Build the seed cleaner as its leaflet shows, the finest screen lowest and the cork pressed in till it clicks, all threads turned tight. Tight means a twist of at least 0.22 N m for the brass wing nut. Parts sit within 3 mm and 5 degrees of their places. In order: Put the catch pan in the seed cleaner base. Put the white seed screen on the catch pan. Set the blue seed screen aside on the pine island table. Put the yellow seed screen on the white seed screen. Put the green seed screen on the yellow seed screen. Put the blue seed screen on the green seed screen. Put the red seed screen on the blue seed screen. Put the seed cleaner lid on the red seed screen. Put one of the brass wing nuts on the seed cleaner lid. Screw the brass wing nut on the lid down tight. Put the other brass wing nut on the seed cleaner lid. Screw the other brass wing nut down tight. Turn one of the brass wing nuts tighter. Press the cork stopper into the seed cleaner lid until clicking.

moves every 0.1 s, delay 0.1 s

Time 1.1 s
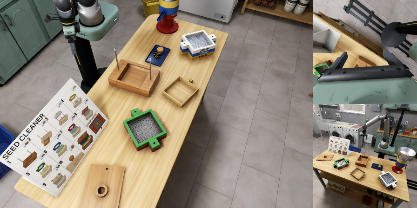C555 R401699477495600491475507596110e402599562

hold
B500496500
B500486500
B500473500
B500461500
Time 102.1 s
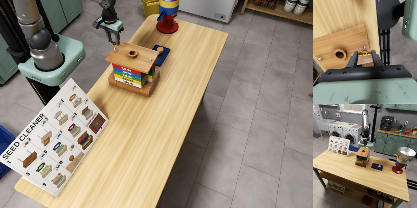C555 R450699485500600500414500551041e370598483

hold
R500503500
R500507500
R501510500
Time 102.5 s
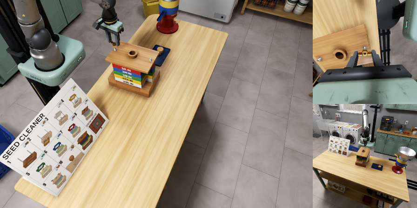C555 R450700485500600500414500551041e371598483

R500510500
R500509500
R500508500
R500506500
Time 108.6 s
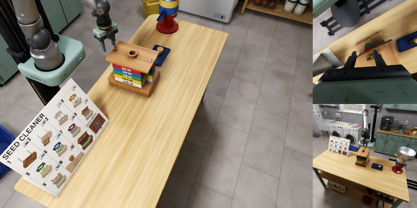C555 R445707484500600500571500570051e370598484

R514500486
R509500482
R502500482
R495500485
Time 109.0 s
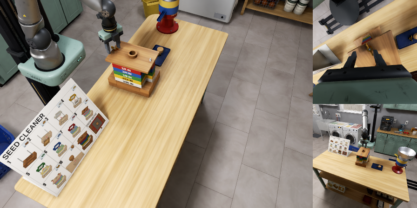C555 R449707479500600500571500570052e374599482

R489500490
R484501494
R482501501
R483500509
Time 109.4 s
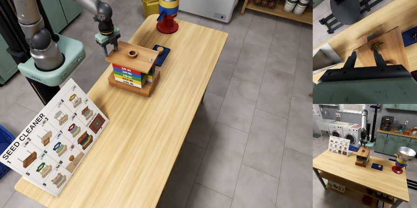C555 R446707475500600500571500570052e370598482

R486500515
R490500517
R498500517
R506500515
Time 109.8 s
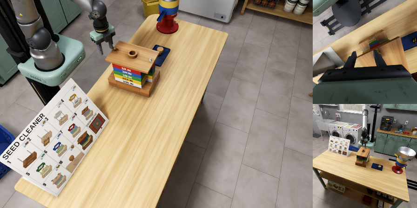C555 R440707480500600500571500570052e365598485

R512501511
R516501505
R518500498
R517500491
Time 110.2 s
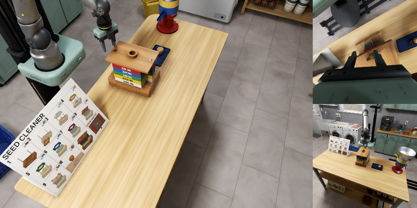C555 R445707484500600500571500570051e370598484

R514500486
R509500482
R501500482
R494500485
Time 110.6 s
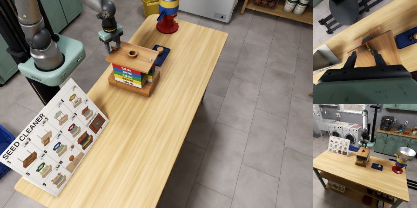C555 R450707478500600500571500570052e374599481

R489500490
R485500495
R482500502
R482501509
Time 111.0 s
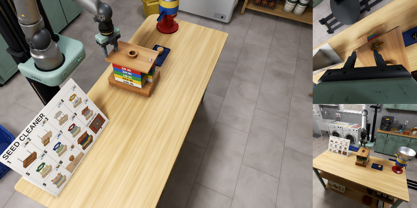C555 R445707475501600500571500570052e369598483

R486501514
R490500517
R498500518
R505500516
